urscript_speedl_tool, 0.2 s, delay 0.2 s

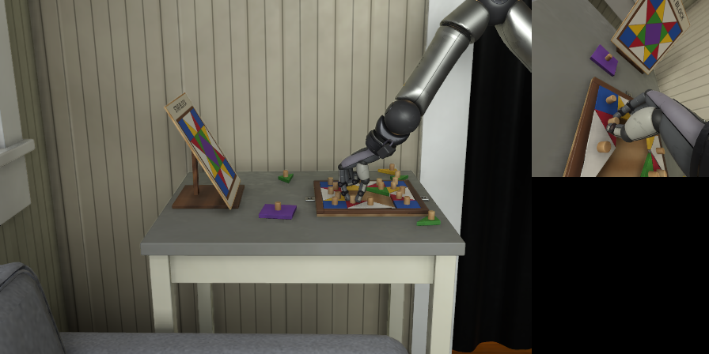R 178 376 1198, 0 100 0, -85 0 52, 4, tips 13 28 105, 13 51 105, 6 38 53, -8 36 46. Base. Camera 406, -1 27 96, 100 2 0

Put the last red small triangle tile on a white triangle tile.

speedl(in_tool([-0.049, -0.002, -0.062, 0.01, 0.00, 0.13]), a=5)
rq_move(214)
set_thumb([0.000, -0.027, -0.001])
set_index([0.000, 0.022, -0.001])
set_middle([0.000, -0.005, 0.021])
set_ring([0.000, -0.005, 0.020])
set_base([0.000, 0.000, 0.00])
